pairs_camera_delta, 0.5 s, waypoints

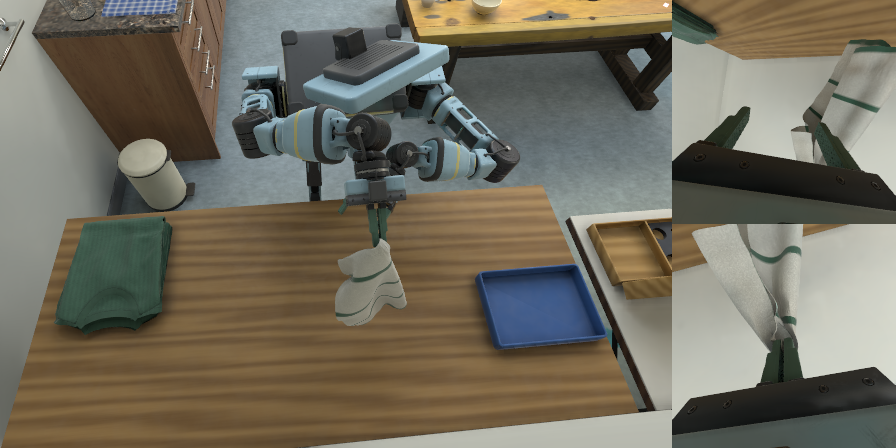R 84 33 756, 10 99 3, 99 -10 6, 3. L 57 -12 1006, -57 81 -13, 81 52 -29, 91. Base. Camera 1172, 1 -49 -87

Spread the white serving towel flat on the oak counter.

R: position x=+3 y=+5 z=-3 rotation rx=-0.7 ry=+0.0 rz=+0.0 grip=+2 | L: position x=-37 y=+7 z=-15 rotation rx=-1.4 ry=-4.6 rz=-5.9 | base forward=+0 left=+0 turn_left=+0.0
